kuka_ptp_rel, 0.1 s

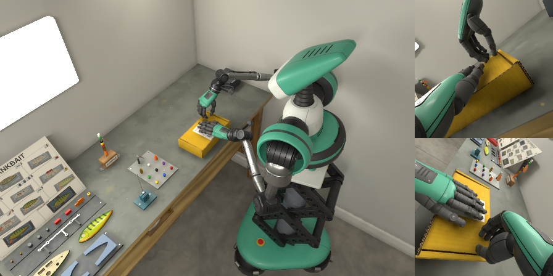R joints 54 42 -47 100 73 -71 -20, 517 -104 70, -1 -2 -100, 46 89 -2, 16, tips 15 31 124, 21 63 125, 4 62 125, -12 63 122, -28 65 109. L joints 6 11 -47 119 145 63 -135, 441 -25 7, 43 -6 -90, -89 12 -43, 30, tips 55 -103 75, 27 -143 97, 4 -153 102, -18 -145 98, -40 -123 85. Torso joints 244. Base. Camera -87 992 1230, 34 -59 -73, -89 -46 -4

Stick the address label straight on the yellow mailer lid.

R: GRIP(18.1)
R: SET_middle({middle_x 0.1, middle_y 1.1, middle_z 0.6})
L: PTP_REL {A1 0.73, A2 0.24, A3 -0.41, A4 -0.83, A5 0.09, A6 -0.13, A7 0.84}
L: GRIP(30.5)
